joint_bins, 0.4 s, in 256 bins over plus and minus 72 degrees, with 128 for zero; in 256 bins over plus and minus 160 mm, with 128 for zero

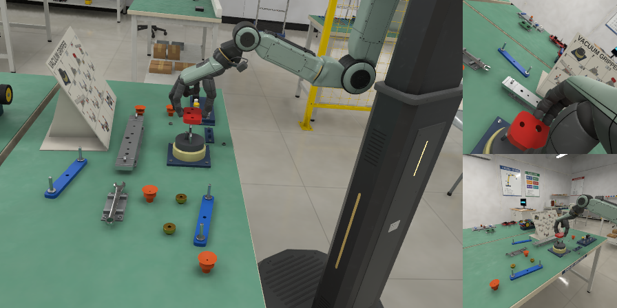R joints -60 -3 113 0 -70 0, 300 426 951, 1 4 -100, 50 87 4, 49, tips 19 21 149, 31 88 150, 8 89 149, -14 52 67. Torso joints 790. Base. Camera -645 1004 1432, 69 -54 -48, -56 -82 11

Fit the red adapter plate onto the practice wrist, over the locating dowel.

128 128 126 128 130 128 74 128 128 128 128 128 128 128 128 128 128 128 128 128 128 128 128
